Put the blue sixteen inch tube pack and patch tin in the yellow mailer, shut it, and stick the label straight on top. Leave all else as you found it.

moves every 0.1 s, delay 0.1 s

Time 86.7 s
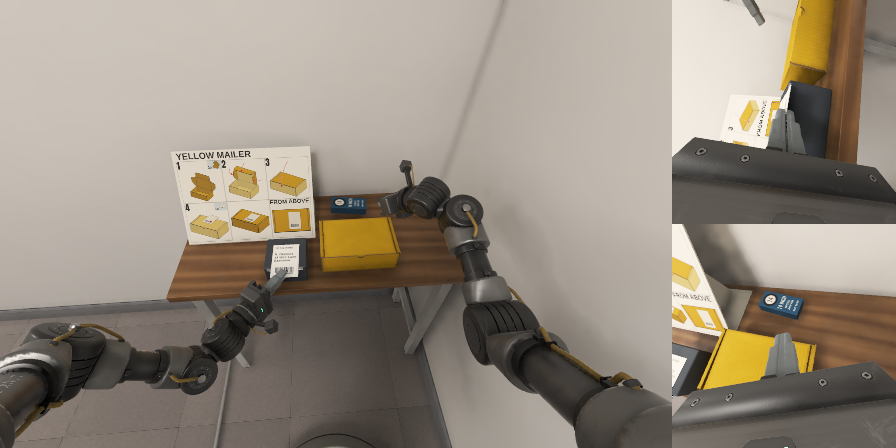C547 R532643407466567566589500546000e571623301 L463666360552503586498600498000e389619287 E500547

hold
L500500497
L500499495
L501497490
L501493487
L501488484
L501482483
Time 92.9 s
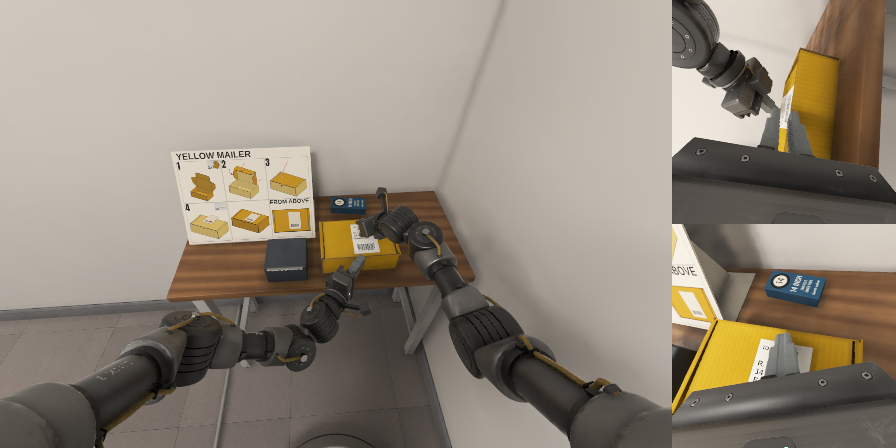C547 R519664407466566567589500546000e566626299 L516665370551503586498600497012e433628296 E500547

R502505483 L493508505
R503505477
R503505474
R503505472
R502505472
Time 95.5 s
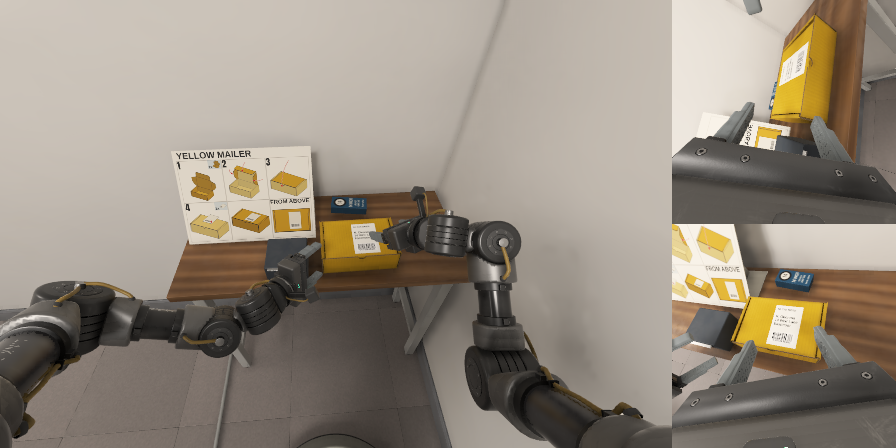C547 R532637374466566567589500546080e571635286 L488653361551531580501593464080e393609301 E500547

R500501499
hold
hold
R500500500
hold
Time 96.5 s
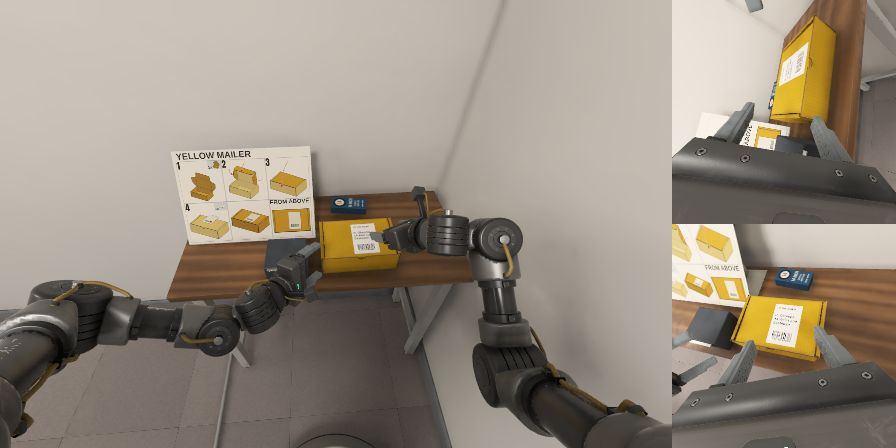C547 R532637374466567566589500546080e575633287 L487653361551531580501593463080e392609301 E500547

hold
hold
hold
hold
hold
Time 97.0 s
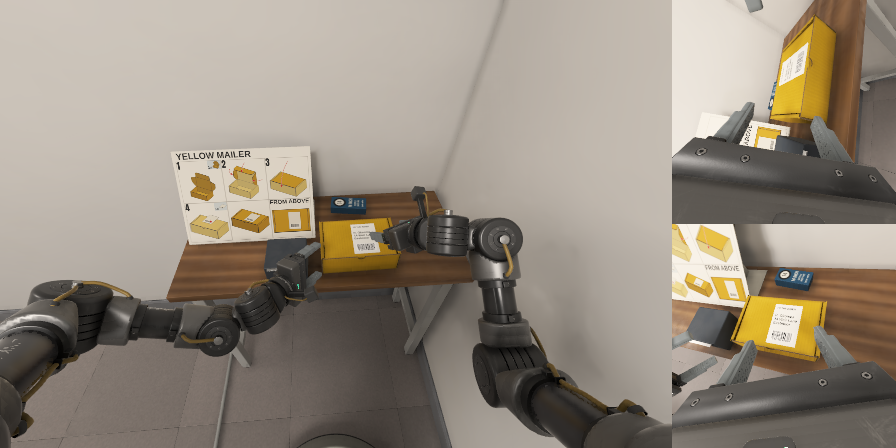C547 R532637374466567566589500546080e575633287 L487653361551531580501593463080e392609301 E500547

hold
hold
hold
hold
hold
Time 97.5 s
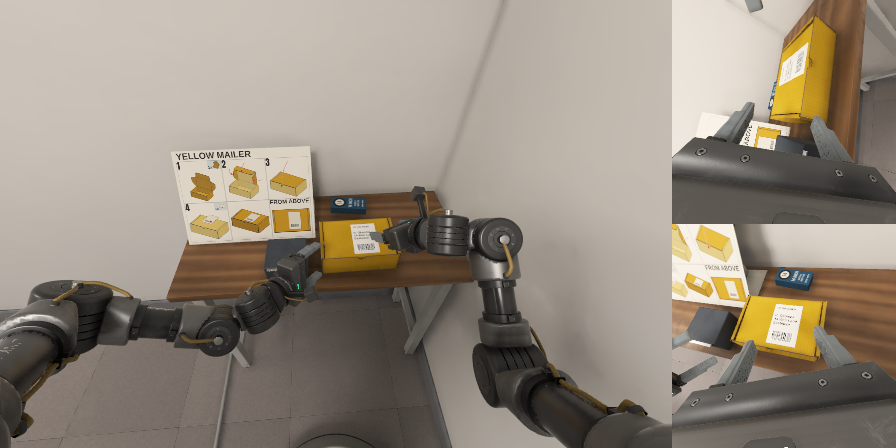C547 R532637374466567566589500546080e575633287 L487653361551531580501593463080e392609301 E500547

done
